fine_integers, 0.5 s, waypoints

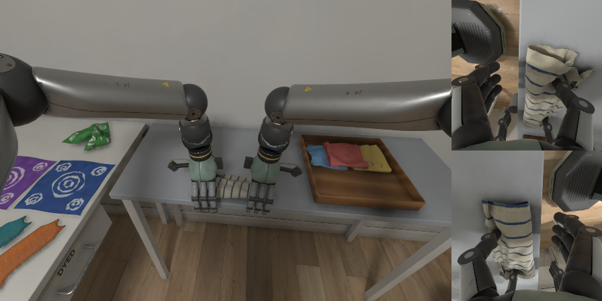R 560 -49 21, -7 11 -99, -100 0 7, 89, tips 0 -54 145, 23 53 146, 0 53 147, -23 53 147. L 550 93 22, -7 -12 -99, 100 -1 -7, 90, tips 0 54 145, 23 -53 147, 0 -53 147, -23 -53 147. Base. Camera 139 8 554, 75 7 -65, 9 -100 0
55994,-4895,2085,-21883,22016,2030,8933,0,-5438,14467,2303,5303,14645,0,5265,14693,-2303,5283,14690,55050,9255,2167,21951,21910,-2087,8959,0,5419,14532,2303,-5283,14674,0,-5310,14706,-2303,-5280,14715,0,0,0

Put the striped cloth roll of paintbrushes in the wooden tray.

56330,-4898,1495,-21439,21431,775,7776,0,-4939,14467,2303,4599,14641,0,4555,14656,-2303,4573,14653,55480,9240,1517,21479,21285,-717,7174,0,4680,14531,2303,-4513,14671,0,-4432,14705,-2303,-4413,14714,-3,3,0
